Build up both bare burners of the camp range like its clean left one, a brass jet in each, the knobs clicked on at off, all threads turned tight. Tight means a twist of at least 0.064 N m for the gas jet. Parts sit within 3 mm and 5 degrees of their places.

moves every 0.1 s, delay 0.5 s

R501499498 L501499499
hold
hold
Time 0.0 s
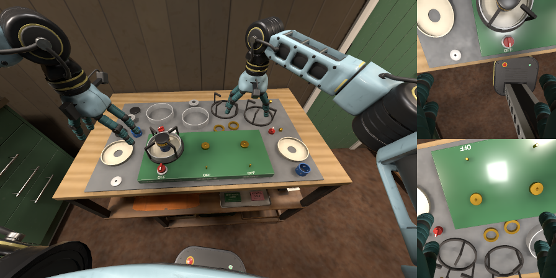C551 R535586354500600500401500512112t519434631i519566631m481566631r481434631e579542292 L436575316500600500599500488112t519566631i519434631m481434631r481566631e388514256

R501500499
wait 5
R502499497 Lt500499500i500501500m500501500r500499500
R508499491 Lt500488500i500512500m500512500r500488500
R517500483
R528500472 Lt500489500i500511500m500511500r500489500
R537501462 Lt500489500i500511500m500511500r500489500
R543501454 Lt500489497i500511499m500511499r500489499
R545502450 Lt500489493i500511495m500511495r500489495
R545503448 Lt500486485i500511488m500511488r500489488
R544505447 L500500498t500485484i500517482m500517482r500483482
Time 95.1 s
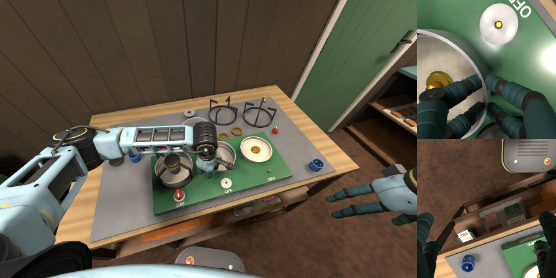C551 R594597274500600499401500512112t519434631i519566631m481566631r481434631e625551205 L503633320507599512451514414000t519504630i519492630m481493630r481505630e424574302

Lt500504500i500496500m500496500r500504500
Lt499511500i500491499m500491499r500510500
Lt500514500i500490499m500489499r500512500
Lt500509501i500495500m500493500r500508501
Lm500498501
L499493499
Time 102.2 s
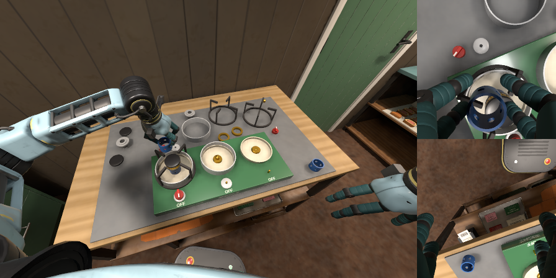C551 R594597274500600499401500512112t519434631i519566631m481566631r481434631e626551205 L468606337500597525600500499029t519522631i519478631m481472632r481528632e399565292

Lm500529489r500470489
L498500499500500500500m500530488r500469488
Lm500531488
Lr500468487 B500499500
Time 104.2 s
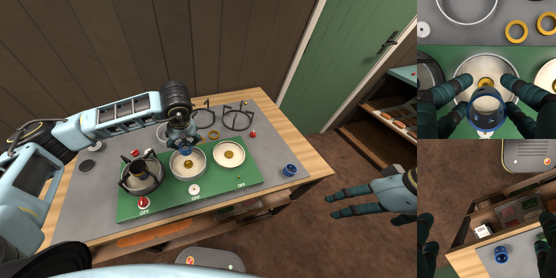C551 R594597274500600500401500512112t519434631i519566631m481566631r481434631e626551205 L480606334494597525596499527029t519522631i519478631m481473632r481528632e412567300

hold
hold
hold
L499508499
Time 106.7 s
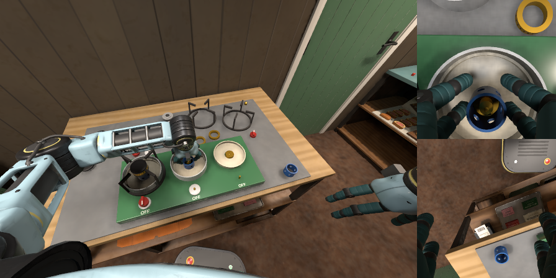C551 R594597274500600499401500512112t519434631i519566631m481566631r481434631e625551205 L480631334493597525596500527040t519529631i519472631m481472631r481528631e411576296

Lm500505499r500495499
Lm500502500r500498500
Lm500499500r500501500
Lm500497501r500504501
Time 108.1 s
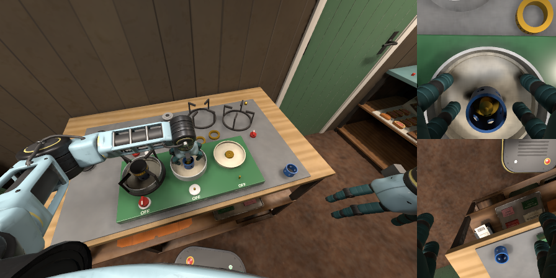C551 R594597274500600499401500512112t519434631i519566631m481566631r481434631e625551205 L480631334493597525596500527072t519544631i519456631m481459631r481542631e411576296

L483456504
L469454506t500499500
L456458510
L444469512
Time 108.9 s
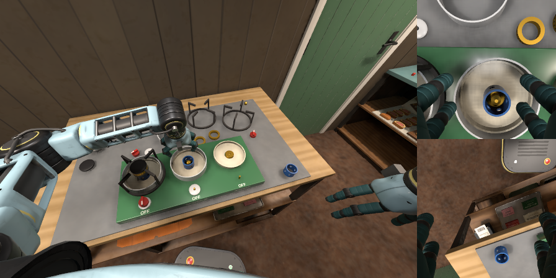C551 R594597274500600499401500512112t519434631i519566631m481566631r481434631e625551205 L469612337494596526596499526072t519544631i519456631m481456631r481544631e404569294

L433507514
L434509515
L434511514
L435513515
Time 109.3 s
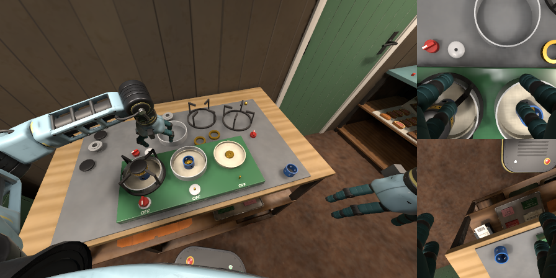C551 R594597274500600499401500512112t519434631i519566631m481566631r481434631e626551205 L449609342494597525596499526071t519544631i519456631m481456631r481544631e391563283

L435514514
L435515514
L435515514
L436516514
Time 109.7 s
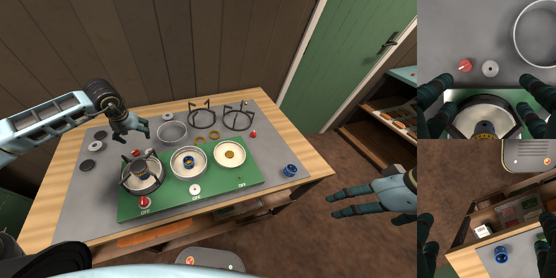C551 R594597274500600499401500512112t519434631i519566631m481566631r481434631e626551205 L425612348494597525596499526071t519543631i519456631m481456631r481544631e383560273

L437517514
L438519514
L440522514
L448523511
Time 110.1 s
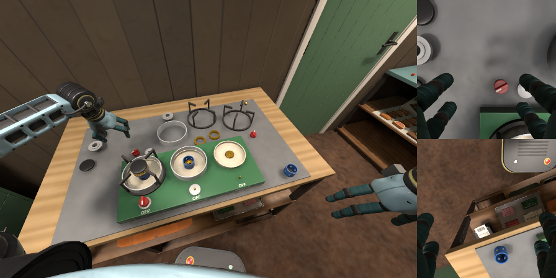C551 R594597274500600499401500512112t519434631i519566631m481566631r481434631e626551205 L399619354494597525596499526071t519543631i519456631m481456631r481544631e381558268

L461525508
L476520505
L489512502
hold
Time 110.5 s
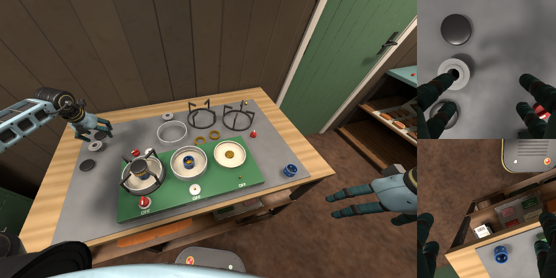C551 R594597274500600499401500512112t519434631i519566631m481566631r481434631e626551205 L379625359494597525596499526071t519543631i519456631m481456631r481544631e382561270

hold
L502500499500501501500
hold
hold
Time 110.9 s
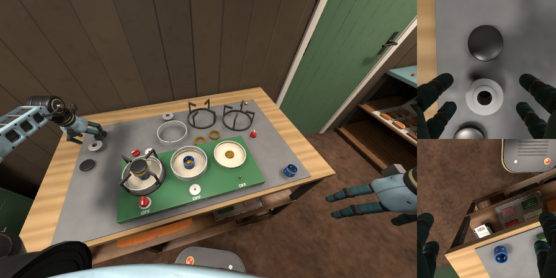C551 R594597274500600499401500512112t519434631i519566631m481566631r481434631e626551205 L368632361494597525596499526071t519543631i519456631m481456631r481544631e385564273

hold
hold
hold
L501498499
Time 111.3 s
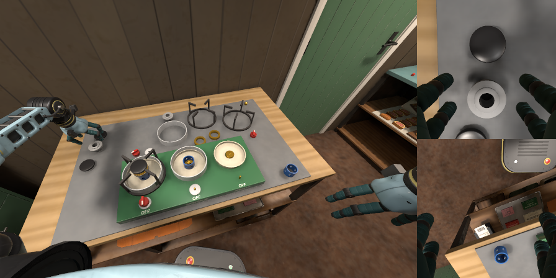C551 R594597274500600499401500512112t519434631i519566631m481566631r481434631e626551205 L368632361493597525597500526071t519543631i519456631m481456631r481544631e385564273

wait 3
L501505499500499500500
L501511499
L501517498
L500520498
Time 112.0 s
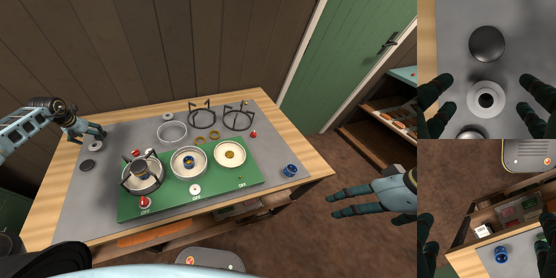C551 R594597274500600499401500512112t519434631i519566631m481566631r481434631e626551205 L369632361493597525597500526071t519543631i519456631m481456631r481544631e385564273

L500518498
L500514499
L500508499
hold
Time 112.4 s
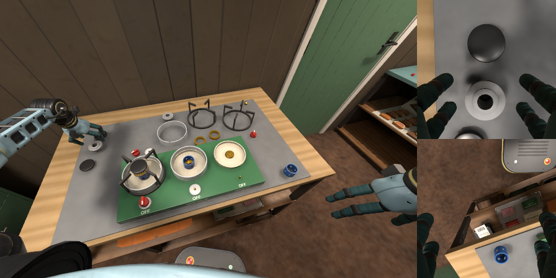C551 R594597274500600499401500512112t519434631i519566631m481566631r481434631e626551205 L369635361493597525596500526071t519543631i519456631m481456631r481544631e385565274

hold
Lt500494500i500506500m500506500r500494500
Lt500488500i500512500m500512500r500488500
Lt500488500i500512500
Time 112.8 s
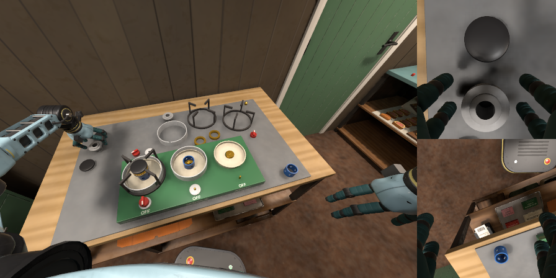C551 R594597274500600499401500512112t519434631i519566631m481566631r481434631e626551205 L369641361493597525596500526071t519543631i519456631m481456631r481544631e386567275

Lt500494500i500511500m500511500r500489500
Lt500499500i500503500m500504500r500497500
Lt500497499i500506499m500509499r500491499
Lt500493498i500511497m500516497r500485497
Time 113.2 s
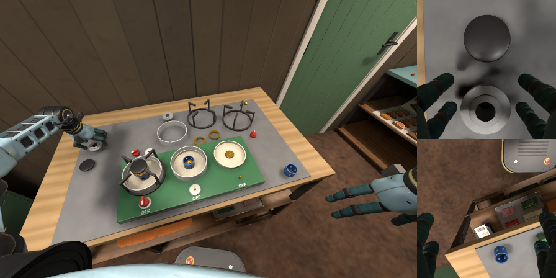C551 R594597274500600499401500512112t519434631i519566631m481566631r481434631e626551205 L369641361493597525596500526062t519538631i519460631m481461631r481540631e386567275

Lr500484497
Li500508498m500516497
hold
Li500501500
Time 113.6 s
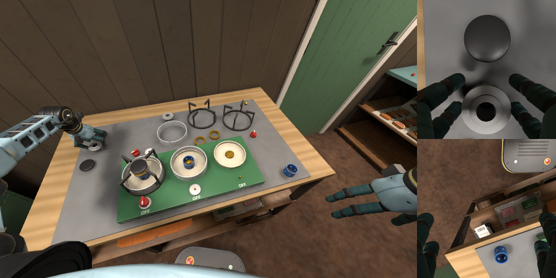C551 R594597274500600499401500512112t519434631i519566631m481566631r481434631e626551205 L369641361493597525596500526046t519532631i519469631m481464632r481535632e386567275

hold
hold
Lm500515497r500485497
L501498499r500486497
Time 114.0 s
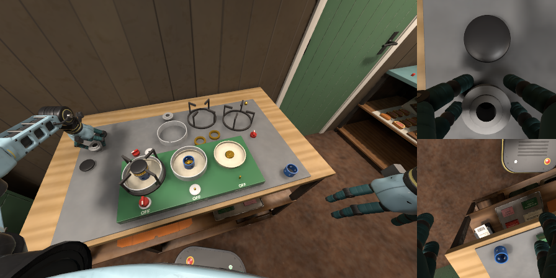C551 R594597274500600499401500512112t519434631i519566631m481566631r481434631e626551205 L369641361493597525596500526029t519525629i519480629m481465631r481534631e386567275

L506491498i500499500
L512482496
L525474493
L538470490
L549470488500500499500i500501500r500485497
L554471486m500515497
L557472486
L558473486e498491499
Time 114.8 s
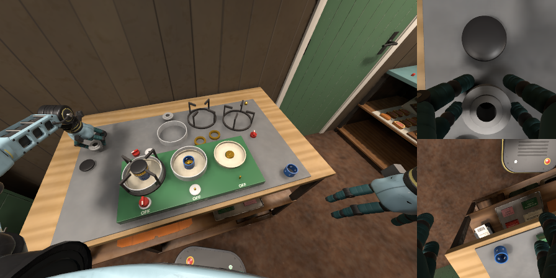C551 R594597274500600499401500512112t519434631i519566631m481566631r481434631e626551204 L371638361493597525596500527030t519525629i519479629m481465631r481535631e384565272

L558474485
L559475485
L559475485i500499501
L559475486m500514498r500486498
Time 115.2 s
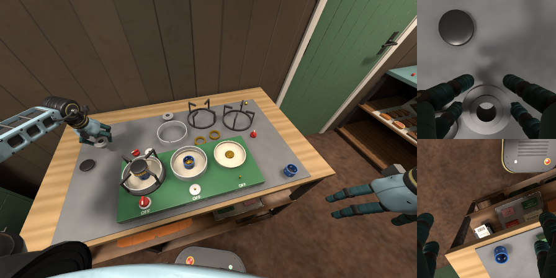C551 R594597274500600499401500512112t519434631i519566631m481566631r481434631e626551205 L388628357493596526596500527030t519525629i519479629m481465631r481535631e381561268

L559476485
L560477485
L560478485t500501501
L560479485i500499500m500513498r500487498
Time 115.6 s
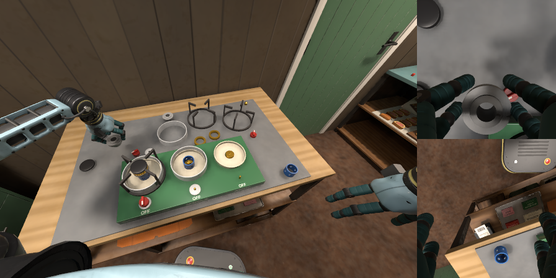C551 R594597274500600499401500512112t519434631i519566631m481566631r481434631e626551205 L408619352493596526596500527029t519525629i519480629m481465631r481535631e381559269

L561481485e523504532
L561484485
L562488485
L562492484
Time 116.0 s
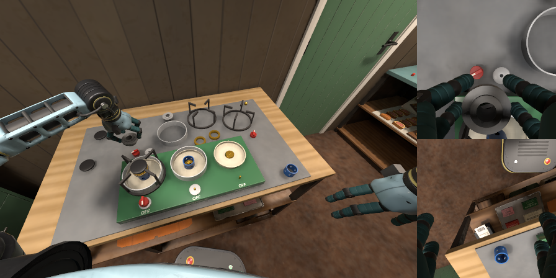C551 R594597274500600499401500512112t519434631i519566631m481566631r481434631e626551205 L429611347493596526596500527030t519525629i519479630m481465631r481535631e385561275

L561500484
L558510485m500514498
L550525487i500501500r500486498
L539536490
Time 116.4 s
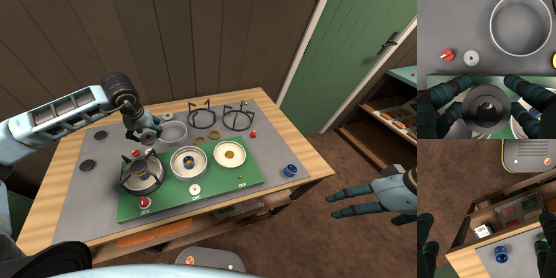C551 R594597274500600499401500512112t519434631i519566631m481566631r481434631e626551205 L451604342493596525596500527032t519526630i519478630m481465631r481535631e394563287

L524539493
L511535496
L503523497i500499500m500513498r500487498
hold
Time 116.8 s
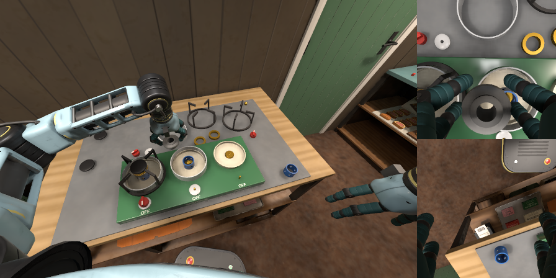C551 R594597274500600499401500512112t519434631i519566631m481566631r481434631e625551205 L472606337493597525596500527032t519526630i519478630m481465631r481535631e407567297

L498502499
hold
hold
Li500501500m500514498r500486498
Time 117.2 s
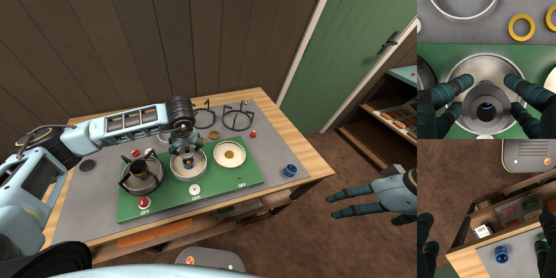C551 R594597274500600499401500512112t519434631i519566631m481566631r481434631e625551204 L481619335493597525596500527031t519526630i519479630m481465631r481535631e412572298

hold
hold
L498499499
Lm500513498r500487498
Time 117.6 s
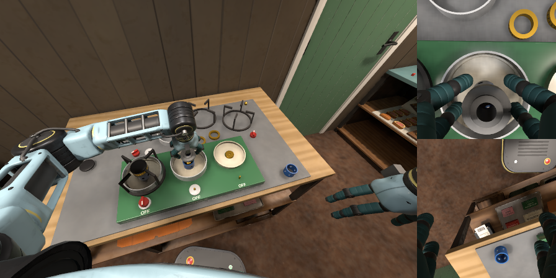C551 R594597274500600499401500512112t519434631i519566631m481566631r481434631e625551204 L481620335493597525596500527032t519526630i519478630m481465631r481535631e412573298

Li500499500
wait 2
L498504498
L498508497
L498511497i500501500m500514498r500486498
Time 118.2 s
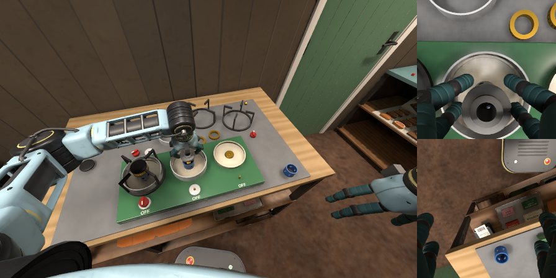C551 R594597274500600499401500512112t519434631i519566631m481566631r481434631e625551205 L480620335493597525596500527032t519526630i519478630m481465631r481535631e411572297

L499511498
L499509499
L499507499
L499504499m500513498r500487498
L499502499i500499500
hold
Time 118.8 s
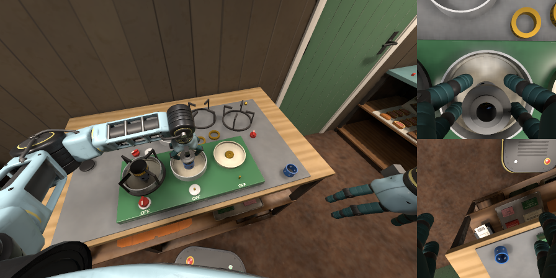C551 R594597274500600499401500512112t519434631i519566631m481566631r481434631e625551205 L480623334493597525596500527032t519526630i519478630m481465631r481535631e411574297

hold
Lt500501500i500499500m500512498r500488498
Lt500506501i500493502m500506500r500494500
Lt500516501i500481502m500494500r500506500
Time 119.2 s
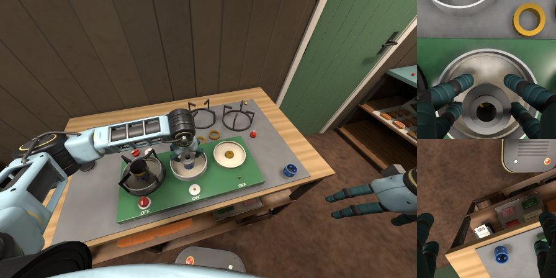C551 R594597274500600499401500512112t519434631i519566631m481566631r481434631e625551205 L480626334493597525596500527031t519526630i519478630m481465631r481535631e411574296

Lt500522501i500474501m500485500r500515500
Lt500518500i500478500m500484500r500516500
Lr500512500
Lm500495500r500505500
hold
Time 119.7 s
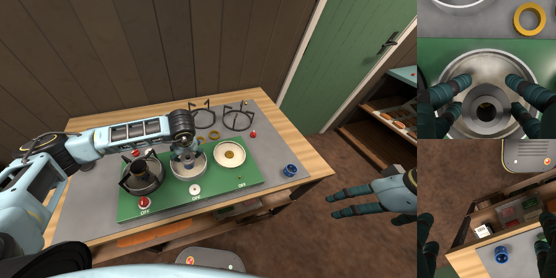C551 R594597274500600499401500512112t519434631i519566631m481566631r481434631e625551205 L480626334493597525596500527045t519532631i519472631m481464631r481536631e411575296

L499498499
L499489500
L500478502t500495500i500505500m500504500r500496500
L503469512502500501500
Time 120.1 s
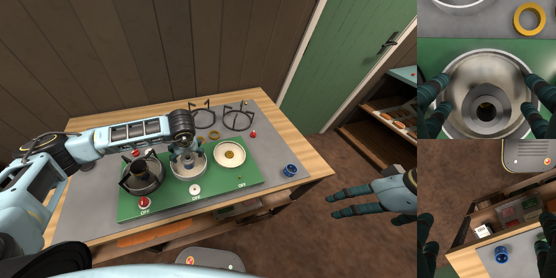C551 R594597274500600499401500512112t519434631i519566631m481566631r481434631e625551205 L480626334493597525596500527083t519550631i519450631m481450631r481550631e411575296

L507468523504500502500t500495500r500496500
L511484538506500502500t500496500i500504500m500504500r500496500
L513504547508500502500m500504500r500496500
L514522551509500502500m500501500r500498500
L513531551509501502500t500494500i500509500m500508500r500491500
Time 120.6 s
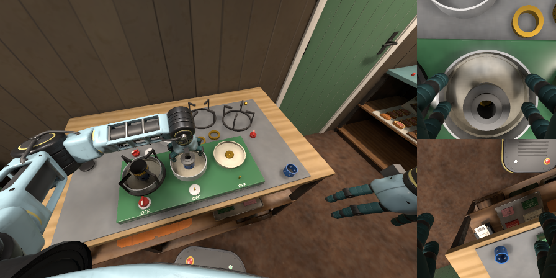C551 R594597274500600499401500512112t519434631i519566631m481566631r481434631e625551205 L480621335493597525596500527080t519548631i519452631m481451631r481549631e412572298

L512535548509501502500t499500500i500501500m500502500r500499500
L511536543509501502500t500501500
L509533534508501501500
L506528523506501500500
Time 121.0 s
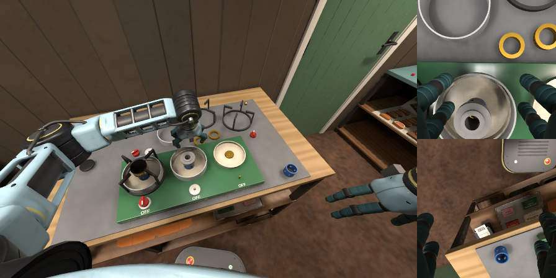C551 R594597274500600499401500512112t519434631i519566631m481566631r481434631e625551205 L484617349491594531596501527071t519543631i519456631m481455631r481545631e420571302

L502519512504500500500
hold
hold
hold
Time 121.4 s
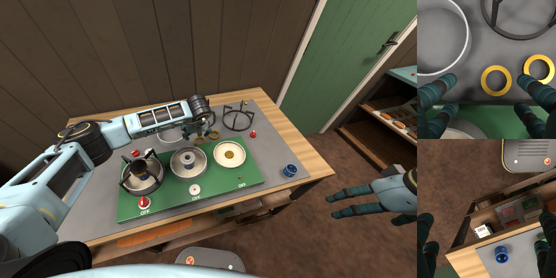C551 R594597274500600499401500512112t519434631i519566631m481566631r481434631e625551204 L489630366488591540596501526068t518542631i519458631m481458631r481542631e432574304

hold
hold
hold
L499505499
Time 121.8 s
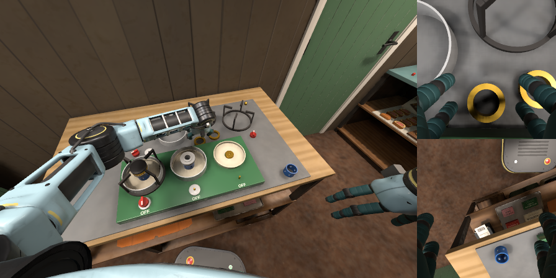C551 R594597273500600499401500512112t519434631i519566631m481566631r481434631e625551204 L490636371487589543596501526069t519543631i519458631m481458631r481543631e434575304

L499510500
L500516500
L499518500
L499517499501501499500
L499513499
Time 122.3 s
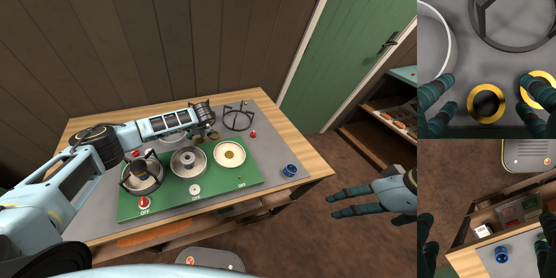C551 R594597274500600499401500512112t519434631i519566631m481566631r481434631e625551204 L490636371488589544596501526069t519543631i519458631m481458631r481543631e434576304

L499508498
L499503499500500500500
hold
L499500499t500494500i500506500m500505500r500495500
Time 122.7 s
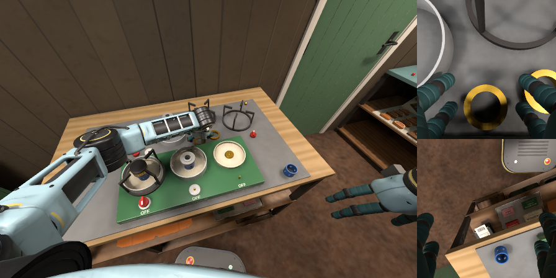C551 R594597274500600499401500512112t519434631i519566631m481566631r481434631e625551204 L490642371488589544597501526069t519543631i519458631m481458631r481543631e436578303

L499500499t500488500i500512500m500511500r500489500
Lt500488500i500512500m500511500r500489500
Lt500494500i500510500m500511500r500489500
Lt500495500i500505500m500500499r500495500
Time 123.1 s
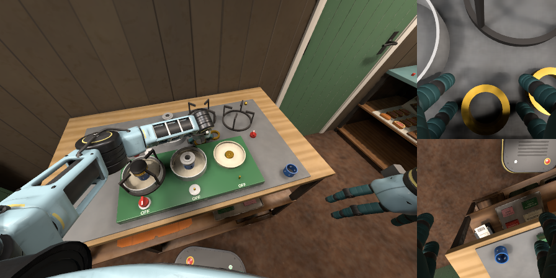C551 R594597274500600499401500512112t519434631i519566631m481566631r481434631e625551204 L490644371488589544597500526069t519543631i519458631m481458631r481543631e436579303

Lt500498499i500503499m500503499r500497499
Lt500495499i500507499m500509499r500491499
Lt500492498i500512497m500516497r500485497
Lt500491498i500514497m500519497r500482497
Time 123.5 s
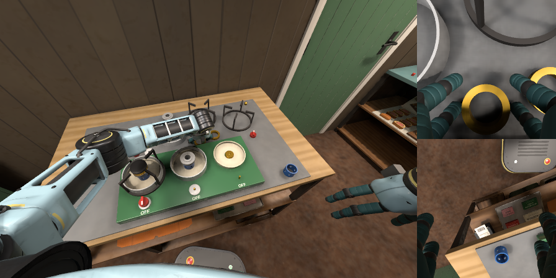C551 R594597274500600499401500512112t519434631i519566631m481566631r481434631e625551205 L490644371488589544597500526046t519531631i519469631m481464632r481536632e436579303

Li500510497
Lt500505502i500492502m500507500r500493500
Lm500509500r500492500
Lm500510500r500491500
